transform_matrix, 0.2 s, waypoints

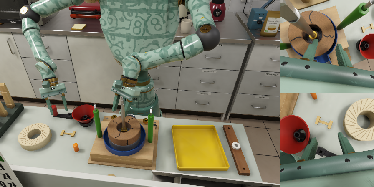R 399 -340 97, 44 27 -86, 53 -85 1, 54. L 454 -32 173, 39 -25 -89, -53 -85 0, 47. Base. Camera 1104 135 790, -78 -10 -62, -12 99 0
right matrix: 0.723 0.531 0.441 0.399 0.457 -0.847 0.271 -0.340 0.518 0.005 -0.855 0.097; gripper: 0.054
left matrix: 0.752 -0.530 0.392 0.454 -0.469 -0.848 -0.247 -0.032 0.463 0.002 -0.886 0.173; gripper: 0.047
base: 0.000 0.000 0.000

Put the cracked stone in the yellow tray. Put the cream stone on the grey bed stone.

right matrix: 0.683 0.631 0.368 0.428 0.556 -0.776 0.298 -0.382 0.474 0.001 -0.881 0.085
left matrix: 0.752 -0.530 0.391 0.454 -0.469 -0.848 -0.248 -0.032 0.463 0.003 -0.886 0.173
